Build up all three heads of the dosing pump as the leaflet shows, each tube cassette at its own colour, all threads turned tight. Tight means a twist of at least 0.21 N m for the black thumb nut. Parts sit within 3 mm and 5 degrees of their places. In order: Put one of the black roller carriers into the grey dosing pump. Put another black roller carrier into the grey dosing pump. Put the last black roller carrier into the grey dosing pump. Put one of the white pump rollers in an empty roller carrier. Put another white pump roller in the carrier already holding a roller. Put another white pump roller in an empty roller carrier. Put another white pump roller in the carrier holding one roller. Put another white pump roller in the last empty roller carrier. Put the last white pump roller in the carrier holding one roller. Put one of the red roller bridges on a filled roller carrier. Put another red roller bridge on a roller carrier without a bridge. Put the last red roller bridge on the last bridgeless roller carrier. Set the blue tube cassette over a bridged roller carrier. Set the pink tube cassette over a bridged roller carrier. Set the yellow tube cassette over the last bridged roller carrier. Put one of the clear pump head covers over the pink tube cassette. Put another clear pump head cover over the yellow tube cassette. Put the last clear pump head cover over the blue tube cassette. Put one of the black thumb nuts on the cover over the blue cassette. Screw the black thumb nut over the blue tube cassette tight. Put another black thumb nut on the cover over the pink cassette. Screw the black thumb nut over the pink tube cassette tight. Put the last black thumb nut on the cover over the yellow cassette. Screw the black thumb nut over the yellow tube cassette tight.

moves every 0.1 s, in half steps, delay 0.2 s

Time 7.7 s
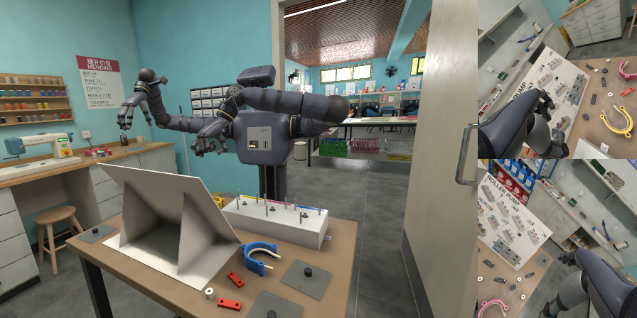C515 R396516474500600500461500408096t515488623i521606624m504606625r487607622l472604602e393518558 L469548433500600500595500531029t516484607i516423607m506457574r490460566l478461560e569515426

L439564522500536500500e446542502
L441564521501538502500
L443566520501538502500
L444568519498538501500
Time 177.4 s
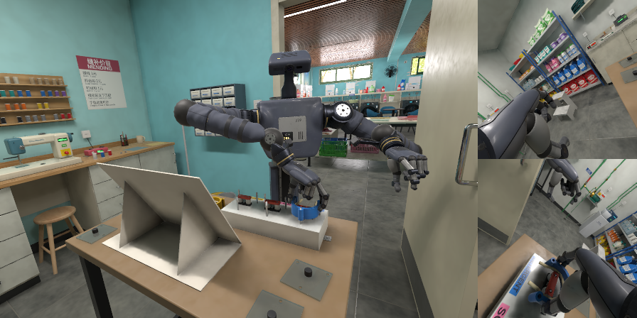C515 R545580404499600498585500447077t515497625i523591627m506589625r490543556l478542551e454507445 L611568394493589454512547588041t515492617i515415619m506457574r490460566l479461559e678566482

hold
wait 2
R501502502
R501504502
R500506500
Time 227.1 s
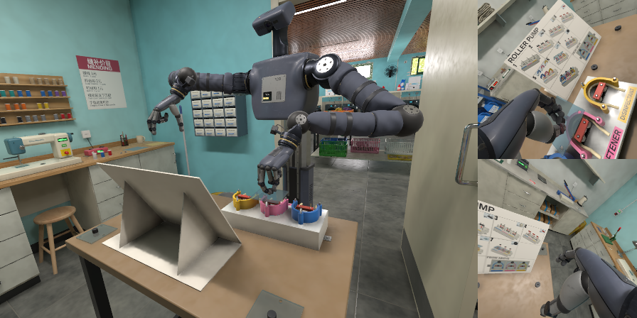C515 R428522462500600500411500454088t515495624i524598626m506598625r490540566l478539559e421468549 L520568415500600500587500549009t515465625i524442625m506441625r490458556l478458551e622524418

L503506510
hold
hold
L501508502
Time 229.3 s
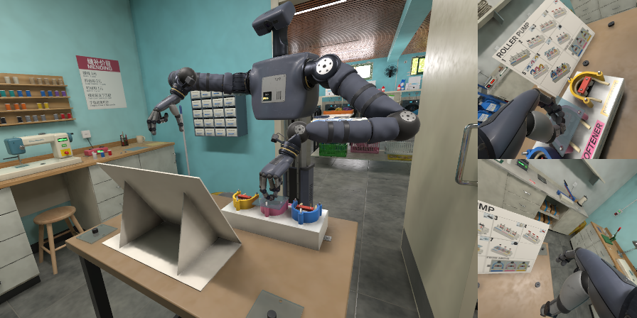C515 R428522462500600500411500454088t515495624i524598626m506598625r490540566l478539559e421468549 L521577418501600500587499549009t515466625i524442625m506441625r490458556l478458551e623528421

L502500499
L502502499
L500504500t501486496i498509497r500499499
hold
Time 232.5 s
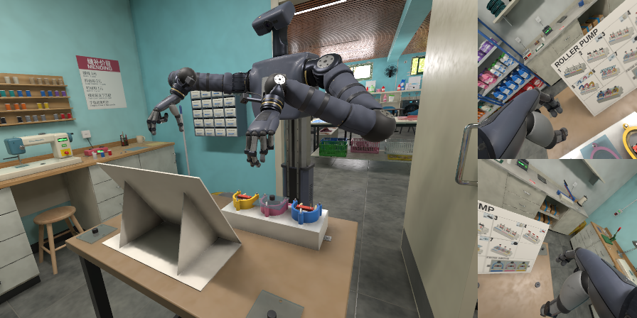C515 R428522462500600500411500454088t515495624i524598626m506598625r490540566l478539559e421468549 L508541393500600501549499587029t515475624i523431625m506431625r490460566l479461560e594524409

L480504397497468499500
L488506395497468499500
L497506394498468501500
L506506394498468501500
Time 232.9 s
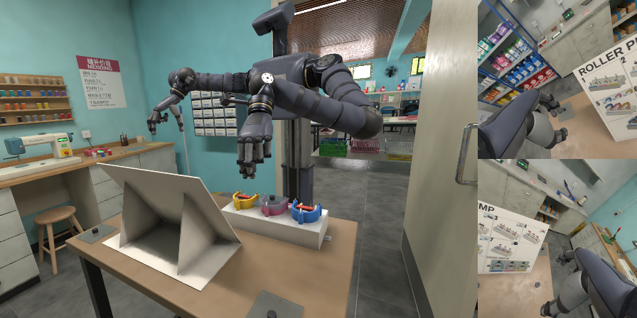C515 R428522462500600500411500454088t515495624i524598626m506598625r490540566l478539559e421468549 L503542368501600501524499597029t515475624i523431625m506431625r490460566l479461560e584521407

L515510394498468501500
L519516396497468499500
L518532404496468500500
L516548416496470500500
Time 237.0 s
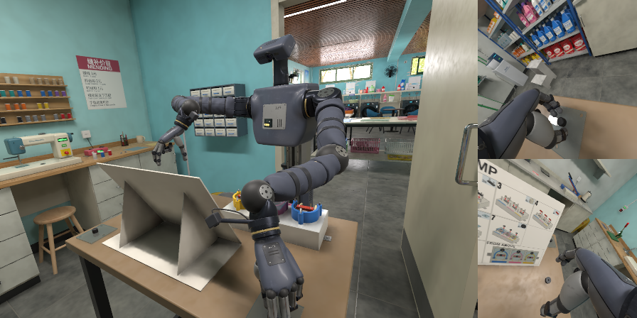C515 R428552462500600500411500454088t515495624i524598626m506598625r490540566l478539559e421498549 L508601334500600501477499597029t515475624i523431625m506431625r490460566l479461560e565548409

Lt499499500i501501500m500502500
Lt499496500i500504500m500505500
hold
Lt500495500i500505500m500505500
R502500499 Lt500495500i500504500m500505500
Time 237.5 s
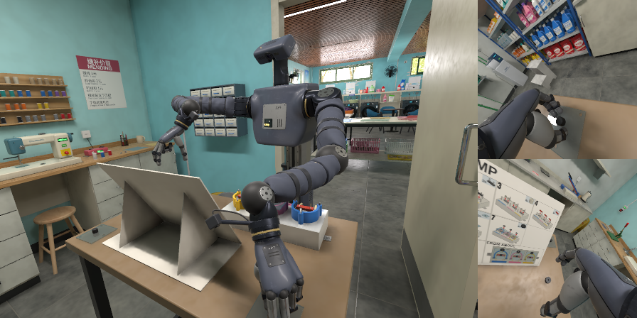C515 R428552462500600500411500454088t515495624i524598626m506598625r490540566l478539559e421498549 L508601334500600501477499597025t515474624i524433625m506434625r490460566l479461560e565548409

Lt500495500i500504500m500505500
Lt500495500i500505500m500505500
Lt500494500i500505500m500505500
Lt500494500i500505500m500500499
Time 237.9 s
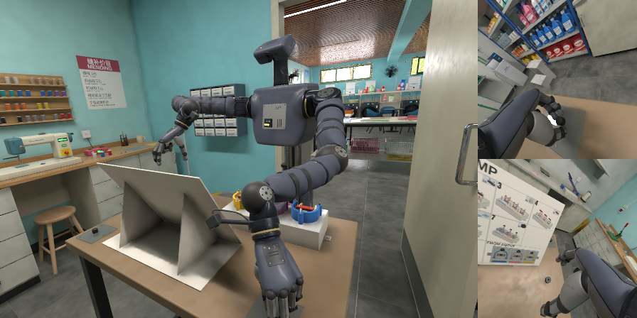C515 R428552462500600500411500454088t515495624i524598626m506598625r490540566l478539559e421498549 L508601334500600501477499597015t515470625i524439625m506440626r490460566l479461560e565548409

Lt500493500i500501500
L502506499t500493498i499502499m500504499
Lt501488496i499505498m500507498r500500497l500500498
Lt501484494i498508497m499509497l501500497
L502498499499502498500r500500497
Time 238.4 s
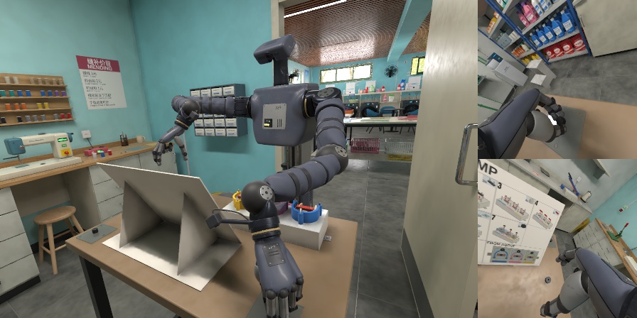C515 R428552462500600500411500454088t515495624i524598626m506598625r490540566l478539559e421498549 L508601334500600501477499597010t515467625i524442625m507442625r490460564l479461559e565548409

L500486500499504498500t501483495i499508498m499508497r500500497l501499497
L499468503500514500500r500500497
L499456507501528502500r500500497l500500498
L501454511500536500500r500500497l500500498
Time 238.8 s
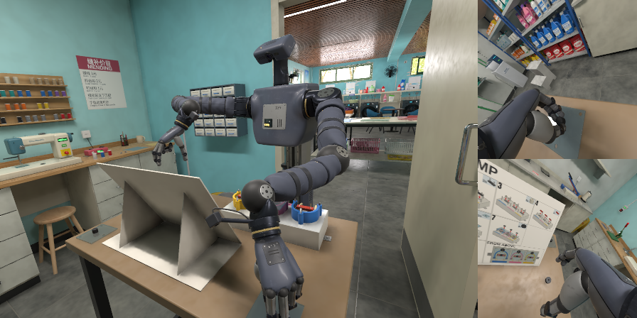C515 R428553462500600500411500454088t515495624i524598626m506598625r490540566l478539559e421498549 L508597334500600501484500599009t515467625i524442626m506443626r490460561l479460555e567548409

L500454516500538500500
L498458522500540500500r500499497l500499498
L497464529500540500500
L496468534500538500500
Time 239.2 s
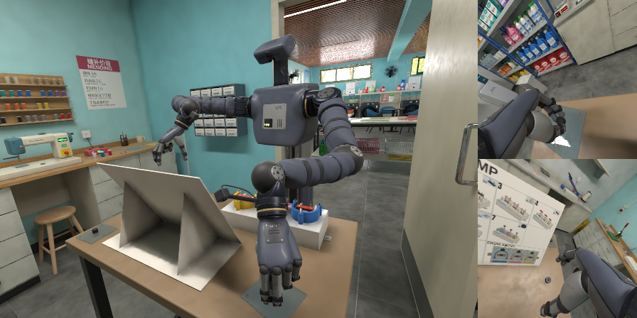C515 R428552462500600500411500454088t515495624i524598626m506598625r490540566l478539559e421498549 L508588337500600500510500600009t515466625i524442626m506443626r491460558l479460553e577549407

L497470536501538502500i498508497r499499499l500499499e542494493
L496474539503538501500e540492494
L497476540502538499500
L496478543500538500500r500499499l500499499
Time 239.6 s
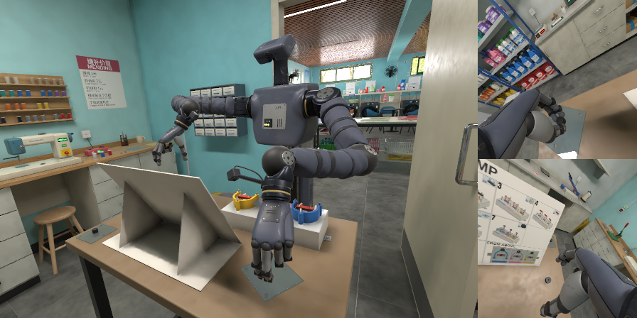C515 R428552462500600500411500454088t515495624i524598626m506598625r490540566l478539559e421498549 L507581346501600500541500591009t515467625i524442626m506443625r490458557l478459552e586548405

L495478541501538502500
L496482543503538501500
L496484543502538499500
L495488546500538500500
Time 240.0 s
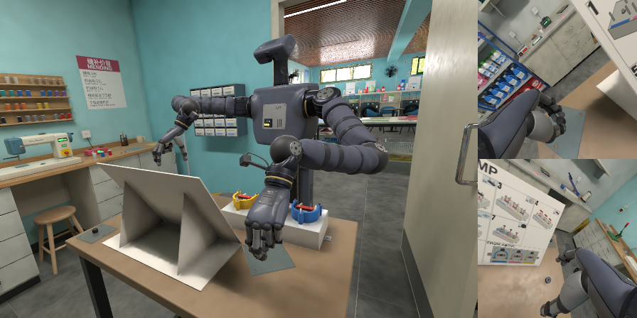C515 R428552462500600500411500454088t515495624i524598626m506598625r490540566l478539559e421498549 L506577355501600500565500576009t515467625i524442626m506443625r490458556l478458551e593547405

L495488546501538502500
L495488546501538502500
L495488546500538500500
L495492546502538499500
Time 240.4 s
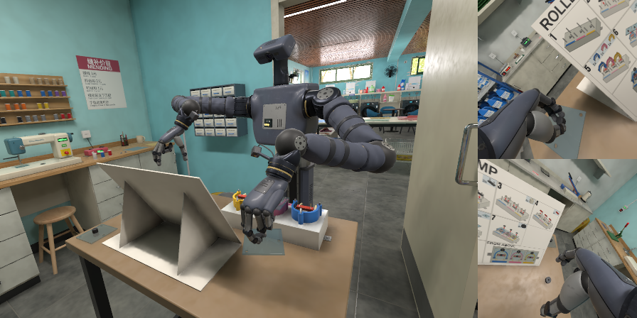C515 R428552462500600500411500454088t515495624i524598626m506598625r490540566l478539559e421498549 L505575364500600500582500558009t515467625i524442626m506443625r490458556l478458551e597547405

L495492546502538499500
L495492546500538500500
L495494546500538500500
L496494548502538499500
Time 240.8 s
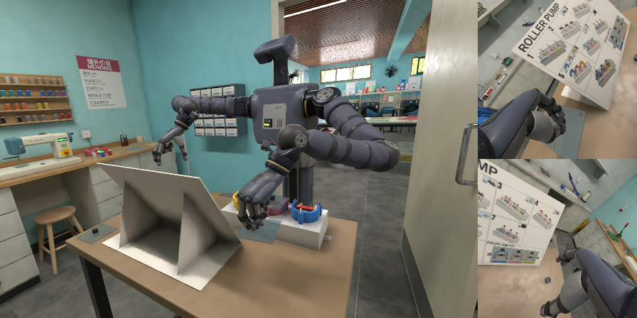C515 R428552462500600500411500454088t515495624i524598626m506598625r490540566l478539559e421498549 L504573374500600499595500532009t515467625i524442626m506443625r490458556l478458551e599546405

L496494548502538499500
L494494547501538502500
L494494547501538502500
L495494546502538499500
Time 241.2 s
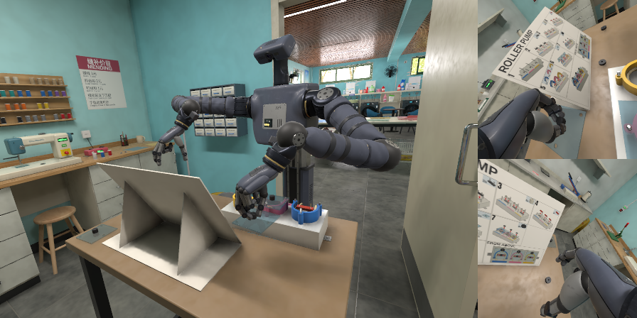C515 R428552462500600500411500454088t515495624i524598626m506598625r490540566l478539559e421498549 L503572384500600499600500504009t515467625i524442626m506443625r490458556l478458551e599546405

L495494546502538499500
L495496546500538500500
L496496548500538500500
L495496549502538499500
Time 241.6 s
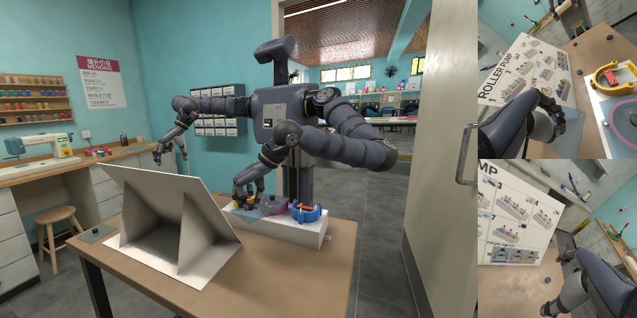C515 R428552462500600500411500454088t515495624i524598626m506598625r490540566l478539559e421498549 L502571395500600499596500472009t515467625i524442626m506443625r490458556l478458551e597546405

L495494549502538499500
L495494546500536500500
L495494546500538500500t501484494m500507497r500499500
L496496548500538500500
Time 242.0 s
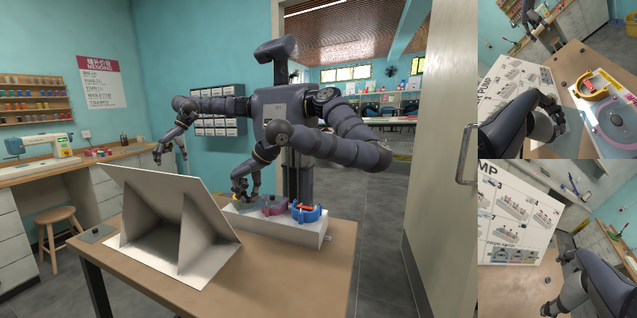C515 R428552462500600500411500454088t515495624i524598626m506598625r490540566l478539559e421498549 L500570405500600499585499447009t515467625i524442626m506443625r490458556l478458551e593547405

L495496549500538500500
L495496549502538499500
L495494546502538499500
L495496546500538500500
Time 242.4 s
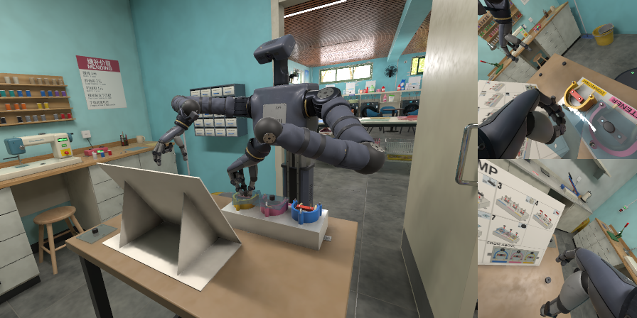C515 R428552462500600500411500454088t515495624i524598626m506598625r490540566l478539559e421498549 L500569415500600499569500427009t515467625i524443626m506443625r490457556l478458551e587547405

L495496549500538500500
L495498546500538500500
L495500546500538500500
L495506541502534499500
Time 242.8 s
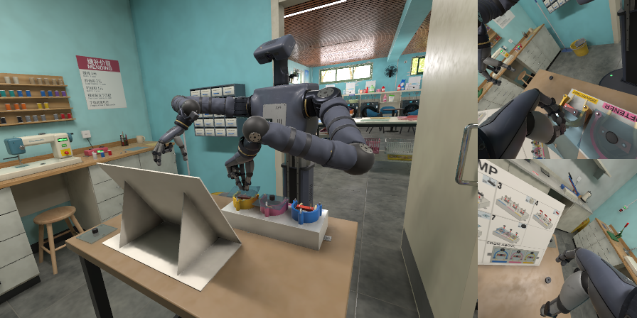C515 R428552462500600500411500454088t515495624i524598626m506598625r490540566l478539559e421498549 L498568424500600499545499411009t515467625i524443626m506443625r490457556l478458551e579547406

L496512534502530499500
L499512519500520500500
L499504507500508500500
hold
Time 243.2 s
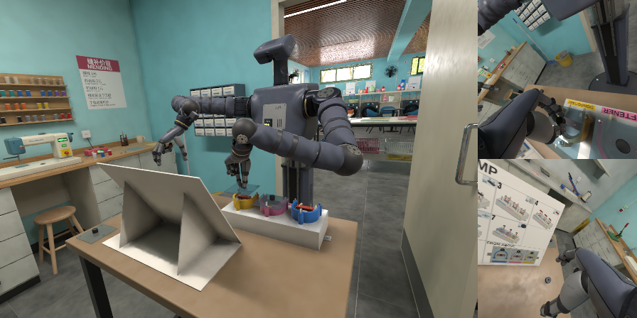C515 R428552462500600500411500454088t515495624i524598626m506598625r490540566l478539559e421498549 L498571432500600499524500403009t515467625i524443626m506443625r490457556l478458551e574548407

hold
L501506502500498500500i498509497m500506498
L502512504500496500500
L501514502e508500498
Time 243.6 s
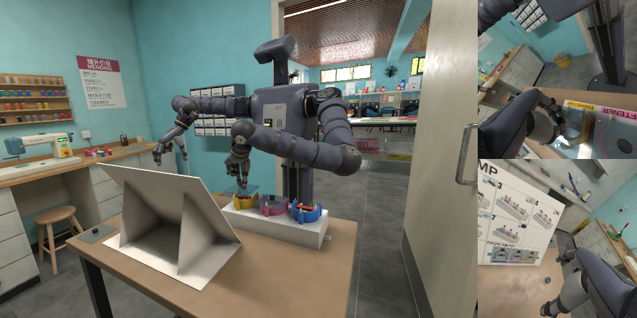C515 R428552462500600500411500454088t515495624i524598626m506598625r490540566l478539559e421498549 L498571432500600500525500403009t515467625i524443626m506443626r490457556l478458551e574548407

L500512500
L500512500
L501514502
hold
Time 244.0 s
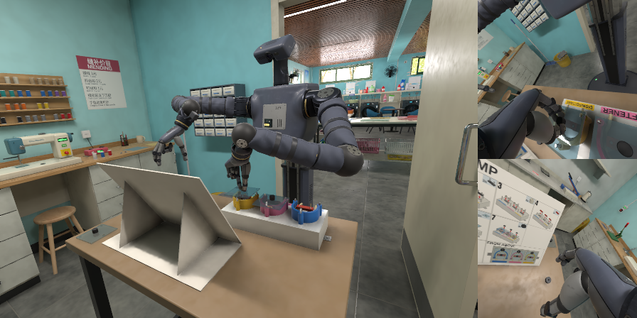C515 R428552462500600500411500454088t515495624i524598626m506598625r490540566l478539559e421498549 L498574432500600500526500403009t515467625i524443626m506442626r490457556l478458551e575549407

L500502500
hold
hold
L500504500
L500508500
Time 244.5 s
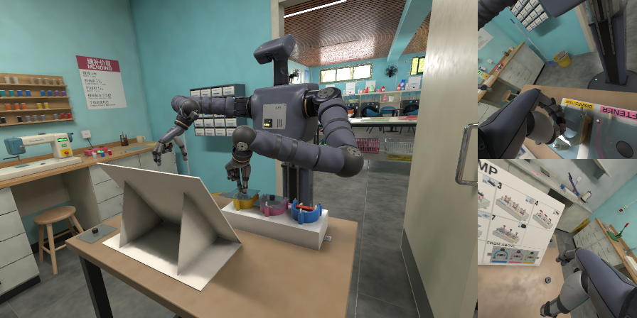C515 R428552462500600500411500454088t515495624i524598626m506598625r490540566l478539559e421498549 L498575432500600500526500403009t515467625i524443626m506442626r490457556l478458551e575549407

L498510501
L498506501
L501504502
hold
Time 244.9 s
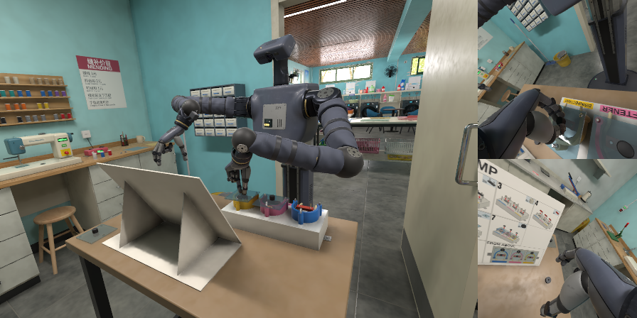C515 R428552462500600500411500454088t515495624i524598626m506598625r490540566l478539559e421498549 L497577432500600500526500403009t515467625i524443626m506443626r490457556l478458551e575550408

L503500501
L504500498
L501502497
hold
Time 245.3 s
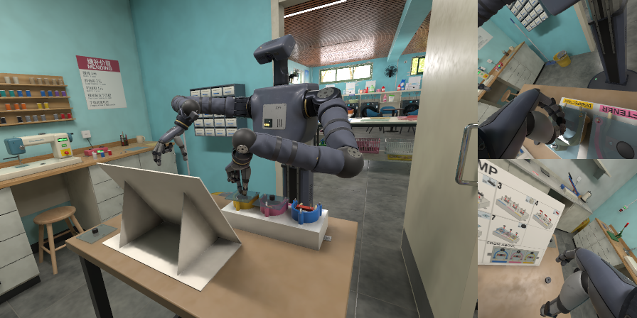C515 R428552462500600500411500454088t515495624i524598626m506598625r490540566l478539559e421498549 L498577432500600500526500403009t515467625i524443626m506443626r490457556l478458551e576550408

R500500500 L498504501
hold
L500504500t502484495i498509496
hold
